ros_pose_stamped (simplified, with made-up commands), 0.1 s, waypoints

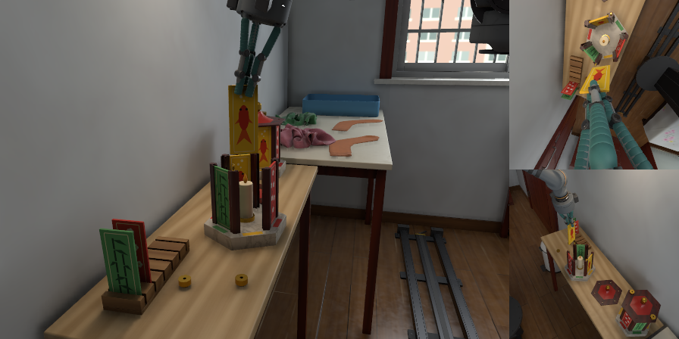R 639 -170 1117, 24 11 -96, -52 -82 -22, 10. Base. Camera 397 611 1214, 26 -91 -31, -96 -27 -1
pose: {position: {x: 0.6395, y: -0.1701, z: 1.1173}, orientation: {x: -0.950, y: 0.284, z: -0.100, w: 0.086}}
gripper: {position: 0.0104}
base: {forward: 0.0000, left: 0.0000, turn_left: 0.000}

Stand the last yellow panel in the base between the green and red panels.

pose: {position: {x: 0.6317, y: -0.1776, z: 1.1004}, orientation: {x: -0.954, y: 0.272, z: -0.094, w: 0.087}}
gripper: {position: 0.0086}
base: {forward: 0.0000, left: 0.0007, turn_left: 0.000}
